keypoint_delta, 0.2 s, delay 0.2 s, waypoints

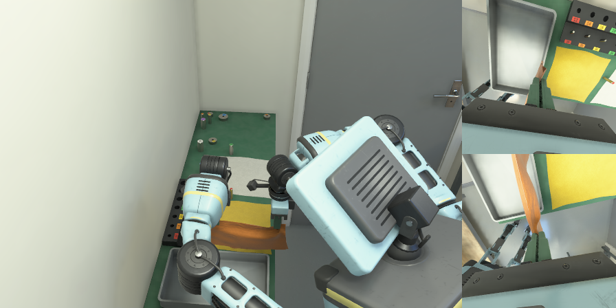R 139 932 875, -1 100 -1, 9 1 100, 2. L -49 932 891, 0 100 0, 10 0 100, 2. Base. Camera 1148, 0 60 80, 100 0 0

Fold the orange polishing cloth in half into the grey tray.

R481506497500499496501499505 L481505498500501494501501503 B500500500
